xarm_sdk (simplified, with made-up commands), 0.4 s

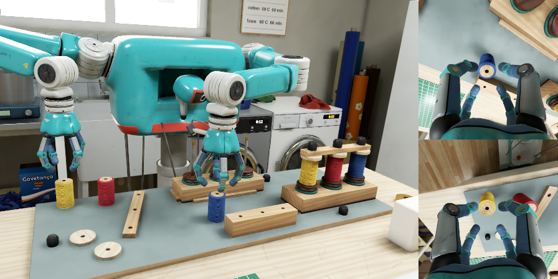R 300 -368 125, 0 0 -100, 81 58 0, 50, tips 0 -32 123, 32 0 123, 0 32 123, -32 0 123. L 477 -43 112, -1 0 -100, -96 26 1, 51, tips 0 32 123, 32 0 123, 0 -32 123, -32 0 123. Base. Camera 1123 -358 422, -88 39 -28, 39 92 5
right.set_servo_cartesian([300.4, -368.0, 124.6, -179.7, 0.0, 125.8])
right.set_gripper_position(338)
right.move_thumb(0.0, -31.9, 122.9)
right.move_index(31.8, 0.0, 123.0)
right.move_middle(0.0, 31.6, 122.7)
right.move_ring(-32.1, 0.0, 122.7)
left.set_servo_cartesian([476.7, -43.1, 111.7, 179.6, -0.1, -105.3])
left.set_gripper_position(341)
left.move_thumb(0.0, 32.1, 122.8)
left.move_index(31.9, 0.0, 123.0)
left.move_middle(0.0, -31.9, 123.2)
left.move_ring(-31.7, 0.0, 123.3)
base.move(0.0, 0.0, 0.0)

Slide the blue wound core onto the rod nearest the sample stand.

right.set_servo_cartesian([300.5, -368.0, 124.4, -179.7, 0.0, 125.8])
right.set_gripper_position(336)
right.move_thumb(0.0, -32.5, 122.7)
right.move_index(31.7, 0.0, 122.9)
right.move_middle(0.0, 31.7, 122.6)
right.move_ring(-32.0, 0.0, 122.5)
left.set_servo_cartesian([477.9, -44.4, 102.5, 179.7, -0.1, -105.3])
left.set_gripper_position(339)
left.move_thumb(0.0, 31.7, 123.2)
left.move_index(32.0, 0.0, 123.0)
left.move_middle(0.0, -31.2, 123.1)
left.move_ring(-31.2, 0.0, 123.2)
base.move(0.2, 0.0, 0.0)
